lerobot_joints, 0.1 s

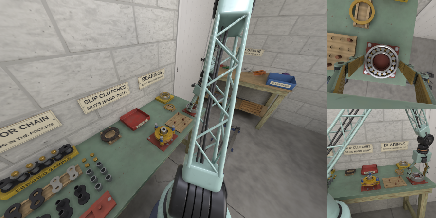R joints 68 37 108 18 33 -83, 364 -682 55, 18 0 -98, 0 -100 0, 134. Torso joints 27. Base. Camera 36 144 670, 51 -60 -61, -76 -65 0
{"j1.pos": 68.1, "j2.pos": 37.1, "j3.pos": 107.7, "j4.pos": 17.7, "j5.pos": 32.8, "j6.pos": -83.1, "grip.pos": 76, "t1.pos": 26.6, "forward.pos": 0.0, "left.pos": 0.0, "turn_left.pos": 0.0}

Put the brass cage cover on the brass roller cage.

{"j1.pos": 68.1, "j2.pos": 36.3, "j3.pos": 107.5, "j4.pos": 17.3, "j5.pos": 33.7, "j6.pos": -82.5, "grip.pos": 76, "t1.pos": 26.6, "forward.pos": 0.0, "left.pos": -0.2, "turn_left.pos": 0.0}
